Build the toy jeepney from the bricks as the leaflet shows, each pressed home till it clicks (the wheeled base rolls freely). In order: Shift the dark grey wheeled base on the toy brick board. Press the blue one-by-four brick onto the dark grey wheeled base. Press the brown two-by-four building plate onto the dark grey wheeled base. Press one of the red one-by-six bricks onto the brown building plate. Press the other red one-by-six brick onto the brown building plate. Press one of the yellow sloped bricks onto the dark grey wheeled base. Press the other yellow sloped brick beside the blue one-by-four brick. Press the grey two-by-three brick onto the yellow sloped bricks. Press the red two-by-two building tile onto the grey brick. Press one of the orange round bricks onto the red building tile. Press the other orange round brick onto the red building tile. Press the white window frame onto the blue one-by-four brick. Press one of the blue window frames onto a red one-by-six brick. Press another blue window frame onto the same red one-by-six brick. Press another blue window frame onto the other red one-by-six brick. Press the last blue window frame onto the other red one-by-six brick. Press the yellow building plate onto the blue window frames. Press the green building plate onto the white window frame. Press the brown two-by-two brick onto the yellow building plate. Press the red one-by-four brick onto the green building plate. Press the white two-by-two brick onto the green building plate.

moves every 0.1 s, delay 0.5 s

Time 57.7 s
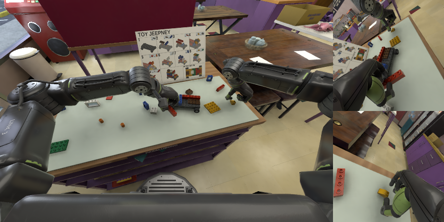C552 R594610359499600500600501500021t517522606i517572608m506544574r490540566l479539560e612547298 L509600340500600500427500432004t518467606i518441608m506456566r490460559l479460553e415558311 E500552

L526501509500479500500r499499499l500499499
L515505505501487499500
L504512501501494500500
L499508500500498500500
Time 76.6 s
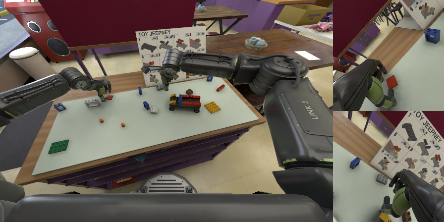C552 R499599377501600500474500597015t517526606i517568608m506544573r490541564l479540557e572545318 L418613368500600500500500400029t516483607i516423608m506456574r490460566l478461560e379558278 E500552

R501503499
hold
hold
hold
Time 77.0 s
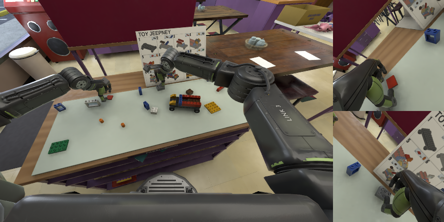C552 R492609389501600500456500590015t517526606i517568608m506543574r490541566l478540559e562554319 L418613368500600500500500400029t516483607i516423608m506456574r490460566l478461560e380558278 E500552

hold
hold
R501498498
hold
hold
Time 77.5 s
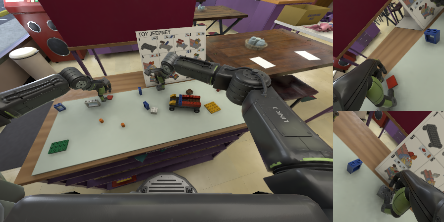C552 R492611389500600500456500590015t517526606i517568608m506543574r490541566l478540559e562555319 L418613368500600500500500400029t516483607i516423608m506456574r490460566l478461560e380558278 E500552

hold
R500501500500502500500
R499503501500504500500
R499504500500504500500e494499500
R500503499500503500500
R501502499
R501502499
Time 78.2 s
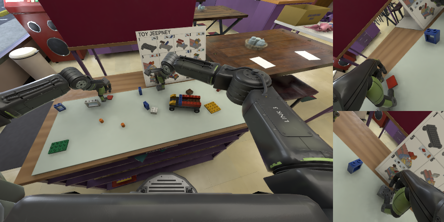C552 R492610389500600500456500590015t517526606i517568608m506543574r490541566l478540559e563555319 L418613368500600500500500400029t516483607i516423608m506456574r490460566l478461560e380558278 E500552

R501501499
hold
hold
Rt500505500i500495500
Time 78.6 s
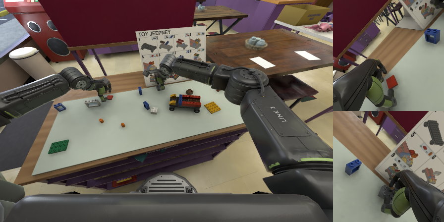C552 R492613390500600500461500592015t517526606i517568608m506543574r490541566l478540559e561555320 L418613368500600500500500400029t516483607i516423608m506456574r490460566l478461560e380558278 E500552

hold
Ri500498500
Rt500499499i500499499
Rt500501498i501496498m500500498r500500498l501500499
Rm500500497r500500497l501500498
Rt500503499m500500497l501500497
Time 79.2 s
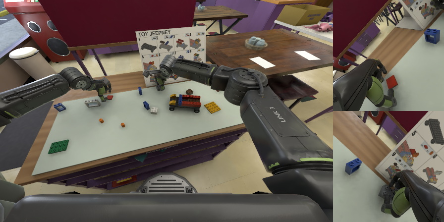C552 R492613390500600500461500592012t517528606i517567608m506543574r490541566l478540559e561555320 L418613368500600500500500400029t516483607i516423608m506456574r490460566l478461560e380558278 E500552

Ri500496499m500500497r500500497
Rt500501500i500498500m500500497r500500497l500500498
Rm500500497r500500497l500500498
Rt500502500i500499500r500501498l500501498
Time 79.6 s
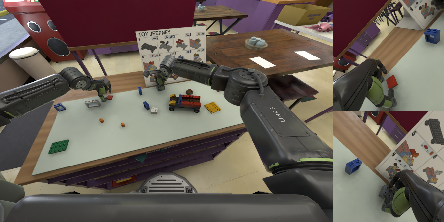C552 R492613390500600500461500592012t517528606i517566607m506543574r490541566l478540559e561555320 L418613368500600500500500400029t516483607i516423608m506456574r490460566l478461560e380558278 E500552

R501494499500501500500
R501485499i500498500
R503474495501504500500
R508467487501509500500t500502500i500498500
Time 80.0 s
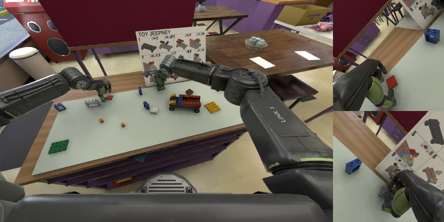C552 R492613390500600500461500592009t517529606i518563607m506543569r490540562l479540556e561555320 L418613368500600500500500400029t516483607i516423608m506456574r490460566l478461560e380558278 E500552

R516467475500514500500e522475497
R525474460500518500500t501503499i501497499e532475494
R530481452500520500500m500501499r500501499e534479492
R530485452500520500500t501504498i501496498m500501498r500501498l500500499e527483492
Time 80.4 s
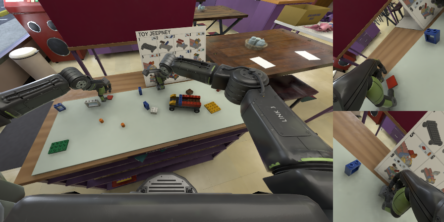C552 R492610390500600500461500592008t517530606i518563607m506543568r490541560l479541554e561554320 L418613368500600500500500400029t516483607i516423608m506456574r490460566l478461560e380558278 E500552

R527489457500517500500m500500497l500501498e523487492
R523496463499513500500t500505498i500495498m500500497r499501497e516493494
R516503474499509499500l500501498
R508511487499505499500t500506498i501494498m500501498
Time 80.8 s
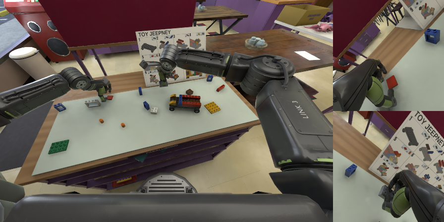C552 R498598379500600501480499598007t517530607i518562608m506543568r490541560l479541554e571544318 L418613368500600500500500400029t516483607i516423608m506456574r490460566l478461560e380558278 E500552

R503512496t500505498
R500506498t500503498i501496498
R500501499t500503499i500497499m500500502r500500501l501499501
Rm500499503r500499502l501499502
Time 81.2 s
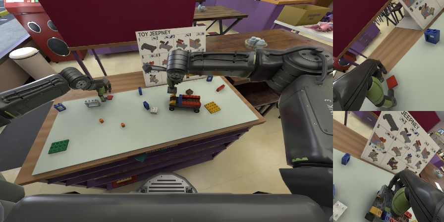C552 R510594360500600501506499600008t518531606i518562608m507544565r490542558l478541552e582538315 L418613368500600500500500400029t516483607i516423608m506456574r490460566l478461560e379558278 E500552

Rm500499503r500499503
R501500498500499499500i501497498l500499502
R500502498500498496500
R500504498500498495500
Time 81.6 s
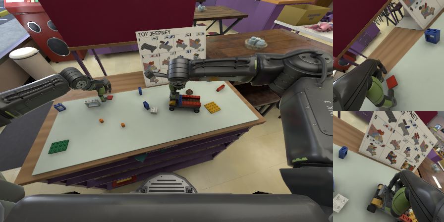C552 R511598357501600500510500599008t518531607i518562608m506545563r490543557l478542551e583540315 L418613368500600500500500400029t516483607i516423608m506456574r490460566l478461560e379558278 E500552

R500507498
R501510499500499500500
R502510499
R502508499
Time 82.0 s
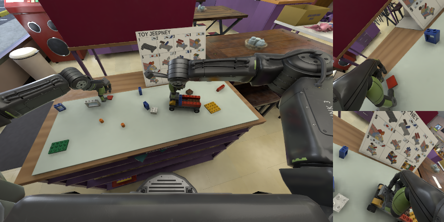C552 R511598357502600500509500600007t517531607i518562608m506544566r490542559l478540554e582540315 L418613368500600500500500400029t516483607i516423608m506456574r490460566l478461560e379558278 E500552

R501505499
R500502499
hold
hold
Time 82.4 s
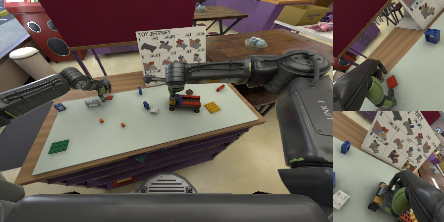C552 R512602357506600500507500600008t517531607i518562608m506544566r490542560l478540554e581542316 L418613368500600500500500400029t516483607i516423608m506456574r490460566l478461560e380558278 E500552

hold
hold
R501500498500502500500
R501500498500503500500
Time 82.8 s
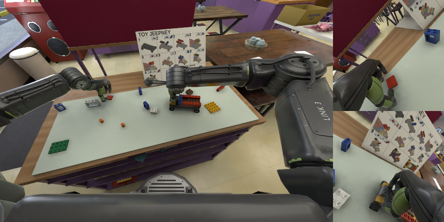C552 R512604357505600500507499600008t518531607i518562608m506544566r490542560l478540554e581543316 L418613368500600500500500400029t516483607i516423608m506456574r490460566l478461560e379558278 E500552

hold
R501499499t500503498m500500501
Ri500496498
Rt501504498i501495498m500500499r500500499l501501499
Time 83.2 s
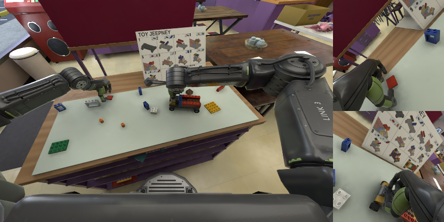C552 R512604357505600500508499600008t518531607i518562608m506544566r490542560l478540554e581543316 L418613368500600500500500400029t516483607i516423608m506456574r490460566l478461560e379558278 E500552

Rt500502499i500497499
Rm500500499l501500500
Rm500500501
Rr500500501
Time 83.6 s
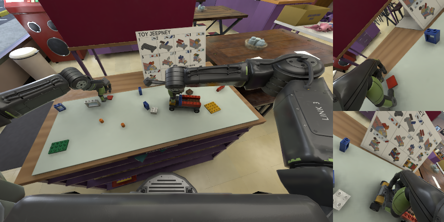C552 R511604356505600500510500600008t517531607i518562608m506544567r490542560l478540554e581543316 L418613368500600500500500400029t516483607i516423608m506456574r490460566l478461560e379558278 E500552

Rt500501499i500499499
Rt500499500i500501500m500500499r500500499
Rt500497500i500502500r500500499
Rt500496501i500504500l500501499
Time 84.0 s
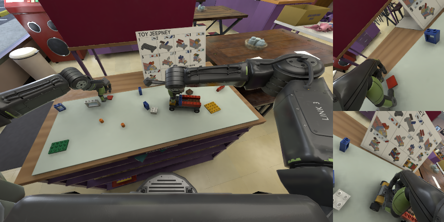C552 R512604357505600500510500600008t517531607i518562608m506544566r490542559l479541554e581543316 L418613368500600500500500400029t516483607i516423608m506456574r490460566l478461560e379558278 E500552

Rt500497500m500500502r500500502l500500501
Rm500500505r500500503l500499503
Rt500500499m500500506r500500504l500499504
Rm500500505l500499504
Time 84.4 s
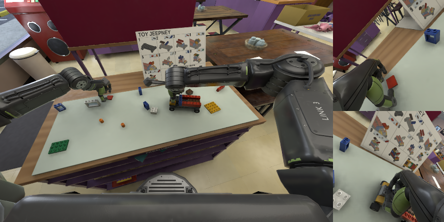C552 R512604356505600500510500600009t517530607i518563607m506544566r490542559l479540554e581543316 L418613368500600500500500400029t516483607i516423608m506456574r490460566l478461560e379558278 E500552

R503497499500500502500m500500503r500500502
R507494499500500505500m500500502r500500502
R508494499500500505500l501500501
Rr500499501
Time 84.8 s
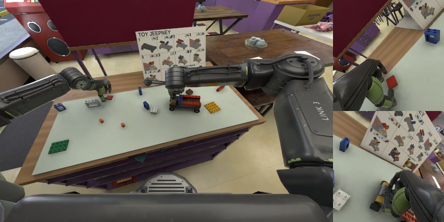C552 R512604357505600500510500600013t517527607i518566607m506544569r490541561l478540556e581543316 L418613368500600500500500400029t516483607i516423608m506456574r490460566l478461560e379558278 E500552

Rr500499501
hold
Rt501501500i500499500 Lt500499500i500501500
Rt501505500i500495500r500500501 L501501499
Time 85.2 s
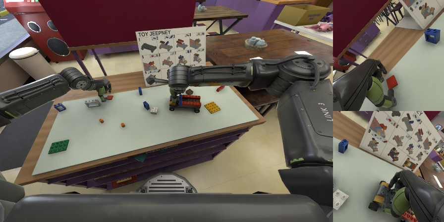C552 R513603357500600500510500600013t517527606i518567607m506544574r490541565l478539559e585543315 L418613368500600500500500400029t516483607i516423608m506456574r490460566l478461560e379558278 E500552

R501500498 L501504500t500496500i500504499m500500498r500500498l501500499
R501501498t500504500i500495500 L501507500t500499500i500501500m499500500r500501500l501500500
R501501499i501495500 L501507500t501496499i501503499m500500499r500500499l501500499
R501501499t500501500 L501505499t501499500i500500501m500500501r500500501l500500501
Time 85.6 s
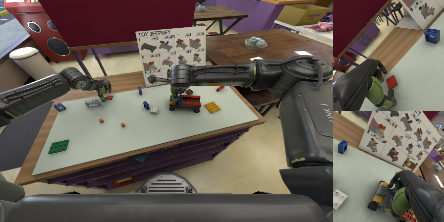C552 R513603356500600500510500600013t517527606i518566607m506544574r490540565l479539559e585543315 L418613368500600500500500400028t516483607i516423608m506456574r490460566l478461560e380558278 E500552

R501502499t500502500 L501504499t500499500i500503500m501500500r500499500l500499500
R501506499t500503500i500499500e500499500 L501502499t500497500i500505499m500500497r500499498l500499498
R501512498t500500499 Lt500501500i500502500m500500501r500500501l501500500
R502516498t500501500i500498500m500500499r500500499l500500499 L501499500t500501500i500499500r500501501l500501501
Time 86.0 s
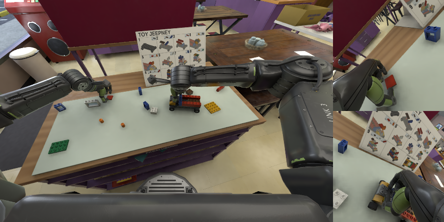C552 R513603356500600500510500600005t518532606i518560608m507544574r490540566l479539559e585544315 L418616369500600500500500400025t516480606i516425607m506456574r490460566l479461559e380559278 E500552

R503518498t500502499i500496499m500500497r500500497l500500497 Lt500501500m500500502
R504517497
Rm500500497r500500497
R502511496m500500497r500500497l501501498
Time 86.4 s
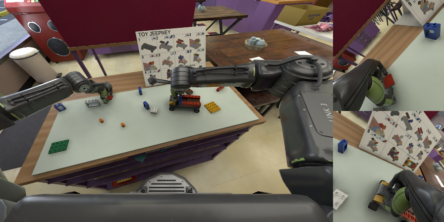C552 R513604357500600501510499600001t518535605i519558607m507544574r490540566l479539559e585543315 L418618369500600500500500400020t516478606i517429607m506456572r490459565l479460558e380559279 E500552

R500505496t501500502m500500497l501501498
R500503496t501500502i500498502m500500497r500500497l501501498
R500503497t501501501m500500497r500500497l500500498
Rm500500497l500500498
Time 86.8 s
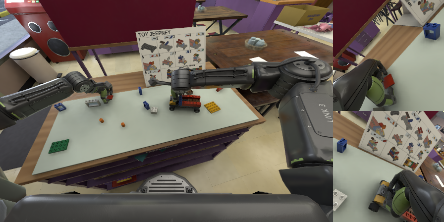C552 R514605358499600502510498599000t517537602i519555603m507544571r490540563l479539557e585544315 L418618369500600500500500400022t516479606i517427607m506456574r490460566l478461560e380560279 E500552

Rt500501501m500500497r500501497l500500498
Rt500499501i500501502l500501498 Lt500499500i500501500
Rm500501499r499501499l500501499 Lt501495500i501505500
Rt499498502i499502502m500500501r499501501l500500501
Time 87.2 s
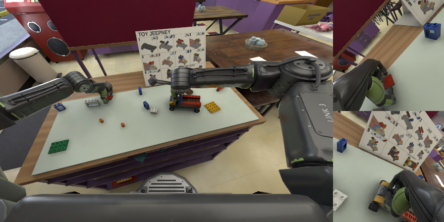C552 R513605357500600501510500599000t518538603i519554604m507544567r490540560l479540554e585544315 L418618369500600500500500400022t516479606i517428607m506456574r490460566l478461560e380559279 E500552

R501504497m500500503r500500502l500499502 Li501505500
Rt499497502i499503503m500500504r500500503l500499503 Lt500501500i499500500
Rt500497502m500500504r500499503l501499503 Lt500500499i500502499m500500499r500500499l501500499
Rm500500504r500500503 Lt500498499i500504499m500500497r500500497l501500497
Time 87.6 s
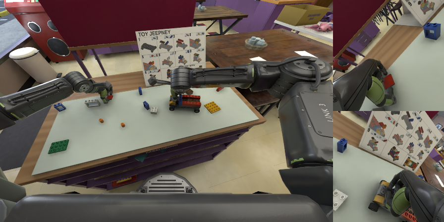C552 R513605357500600500510500599000t518539604i520554605m507544564r490541557l479541552e585544315 L418618369500600500500500400021t516479606i517428607m506456574r490460566l478461560e380559279 E500552

Rt500497502r500500503l501500502 Lt500497499
Lt500496499i501504499m500500497r500500497l501500497
Rm499500501l500500501 Lt500495499i501505499m500500497r500500497l501499497
Lm500500497r500500497
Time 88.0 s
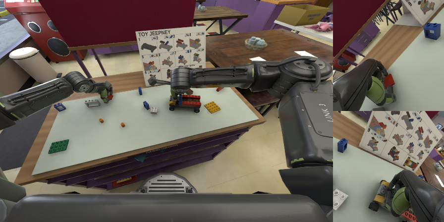C552 R513605357500600500510500599000t518538604i519554605m507544568r490541560l478540555e585544315 L418618369500600500500500400017t517476606i517432607m506456574r490460566l479461560e380559279 E500552

Rm500500501 Lm500500497r500500497l500500498
R501503498t500496502i499504502m500500501l500500501 Lm500500497r500500497l500500498
R501501498t500492503i499509502m500500502r500500502 L500499499
R501500499t499488502i498514502m500500502l500500502 L501493499m500500497r500499498l500499498
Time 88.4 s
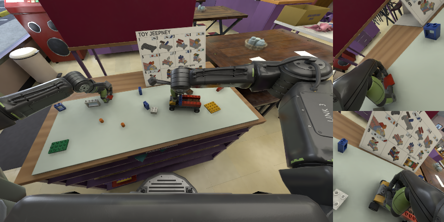C552 R513605357500600500510500599000t518538604i519555605m507544570r490541563l479540557e585544315 L418618369500600500500500400016t517475606i517433607m506456571r490460563l479461556e380559279 E500552

R500499499t499488502i498513502m500500502 L502485499
R501494498500499500500t499489501i498511501m500500502r500499501 L513480498m500500497r500499499l500499499
R502486498500497500500t500492501i499508501r500499501 L528481495
R510480497500491500500t500497500i500502500 L544485493500501500500m500499498r499499499l500499499
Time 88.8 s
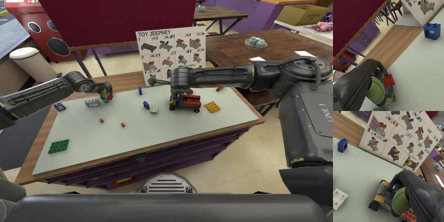C552 R513605357500600500510500599000t518536605i519557606m506544572r490541564l478540558e585544315 L418617369500600500500500400015t517475607i518433608m506456567r490460559l479460553e380559279 E500552

R523478494500483500500t500501500i500499500 L554488492500502500500
R534480491500475500500i500497500e549491473 L560490492499502501500e520497529
R540484489500469500500 L562490491r500499499e526496532
R542486489500467500500 L562491491499502501500e528499531
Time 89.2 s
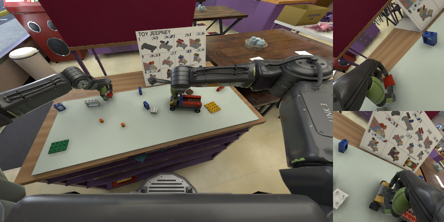C552 R513603356500600500509500600019t516523607i517571608m506544574r490540565l478540559e585543315 L422612368500600500500500400015t517475607i518433608m506456564r490459558l479459552e380558279 E500552

R541487489499467500500 L561492491e532500531
R538489489499471500500 L560491491500502500500e537499531
R534491491500477500500 L560490491500502500500e541497530
R525497493500484499500 L560491491500502500500e544496528
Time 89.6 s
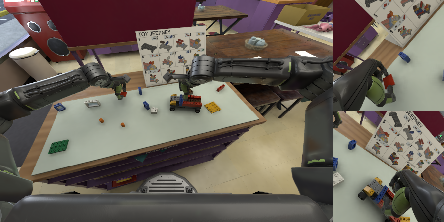C552 R524594354500600500479500598019t517523607i517571608m506544574r490540566l478540559e599540308 L446607365499600499498499400016t517475607i518433608m506455562r490459557l478459551e386557288 E500552

R514505495500490499500 L560492491500502501500e549496526
R506507497 L557492491500502501500e550497522
L552492492e547494517
L545494492500501500500
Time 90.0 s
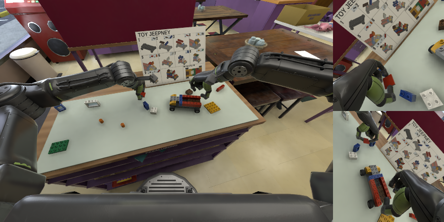C552 R542589349499600500435499576019t517523607i517570608m506544574r490540566l478540559e621541288 L476603362499600499495499400016t517475607i518433608m506455562r490458556l478459551e404557306 E500552

L537495493500501500500
R498498499500499500500 L526500495
L514507497
L504508499
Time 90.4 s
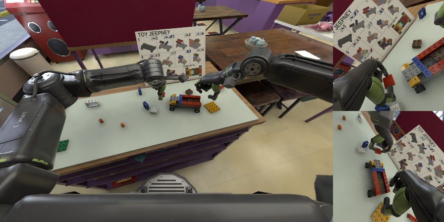C552 R547591348500600500429500570019t517523607i517570608m506544574r490540566l478540559e623543285 L498600359497600499492498400016t517475607i518433608m506455562r490458556l478459551e420555314 E500552

L500503499
hold
hold
hold
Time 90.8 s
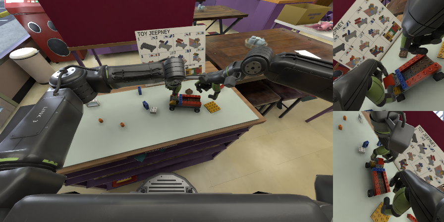C552 R546590348500600500428500570019t517523607i517570608m506544574r490540566l478540559e622543285 L513600356497600498491498400016t517475607i518433608m506455562r490458556l478459551e436554318 E500552

hold
hold
R498499500 L498499500
hold
L498499499
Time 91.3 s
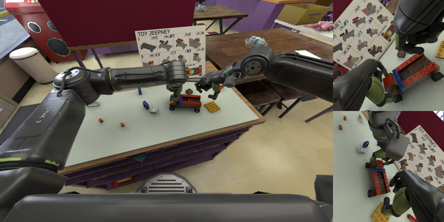C552 R546590348500600500428500570019t517523607i517570608m506544574r490540566l478540559e623543285 L514601356497600498491498400016t517475607i518433608m506455562r490458556l478459551e437555318 E500552

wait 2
L499499499499499494500
L499499499499499488500
L498501499499499489500
L499502499499499494500
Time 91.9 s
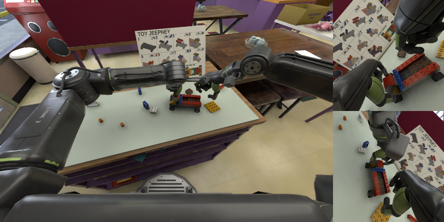C552 R546590348500600500428500570019t517523607i517570608m506544574r490540566l478540559e622543285 L513601357497600498491498400016t517475607i518433608m506455562r490458556l478459551e436555318 E500552

hold
hold
hold
hold
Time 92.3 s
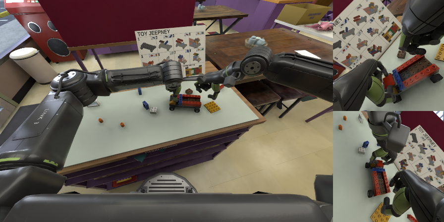C552 R546590348500600500428500570019t517523607i517570608m506544574r490540566l478540559e622543285 L513601356506600498492498400016t517475607i518433608m506455562r490458556l478459551e433557317 E500552

L499499500
L499500500500500499500
L499502499
L499502499
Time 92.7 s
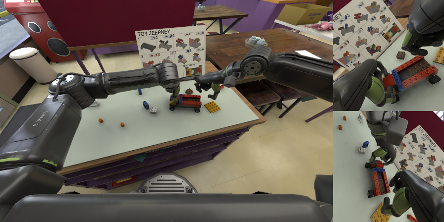C552 R546590348500600500428500570019t517523607i517570608m506544574r490540566l478540559e622543285 L514602356511599497493497400016t517475607i518433608m506455562r490458556l478459551e431559317 E500552

hold
hold
Lt500497499i500504498r500499500
Lt500499500i500501500
Lt500501500i500499500r500501500
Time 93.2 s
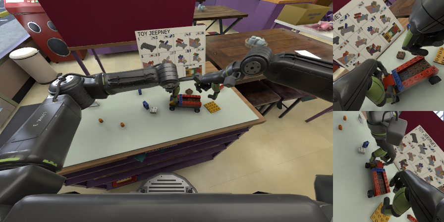C552 R546590348500600500428500570019t517523607i517570608m506544574r490540566l478540559e622543285 L514603357512599497493497400016t517475607i518433608m506455562r490458556l478459551e431559316 E500552

Lt500504500i500497500r500501500
Li500497500
Lt500502500i500497500m500500501r500500501l500500501
Lm500501505r500501504l500501503
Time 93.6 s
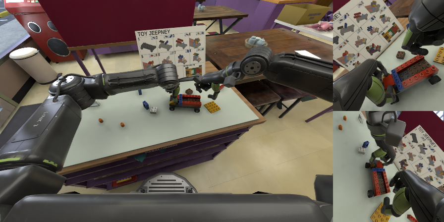C552 R546590348500600500428500570019t517523607i517570608m506544574r490540566l478540559e622543285 L514603357512599497493497400016t517475607i517433608m506455562r490458556l478459551e431560316 E500552

Lm500501506
L499498499500500501500m500500506r500501507l501502506
L499493499502501507500i499500500m500500506l500500503
L499490500504502511500m500500505r500500504l500500503
